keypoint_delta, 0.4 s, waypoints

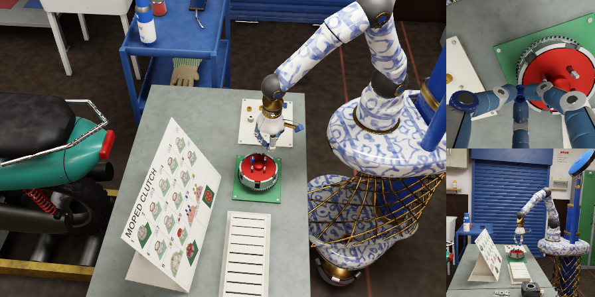R 137 1085 938, 1 100 1, -81 1 -59, 10, tips 0 -13 145, 11 6 145, -11 7 146. Base. Camera 1212, -1 76 65, 100 1 0

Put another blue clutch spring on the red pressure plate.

R489496469489501495506500505t500507497i492496496m509494495 B500500500
